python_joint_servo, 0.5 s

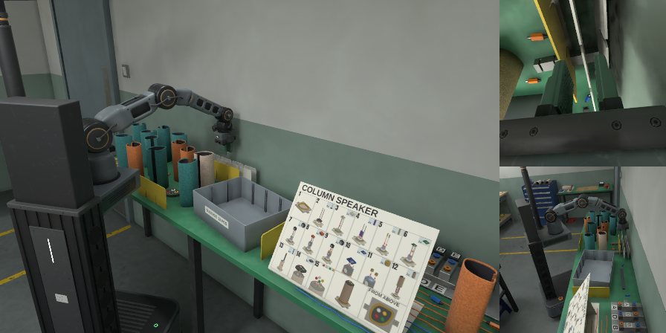R joints 35 63 54 0 59 -94, 574 -360 165, 7 -4 -100, 85 -52 8, 26. Torso joints 572. Base. Camera -995 -811 707, 91 19 -36, 21 -98 2
arm.servo_j([0.612, 1.092, 0.937, 0.007, 1.029, -1.634])
arm.gripper.move(0.026)
torso.move(0.572)
base.move(0.000, 0.000, 0.000)

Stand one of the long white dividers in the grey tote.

arm.servo_j([0.572, 1.266, 0.741, 0.002, 1.131, -1.591])
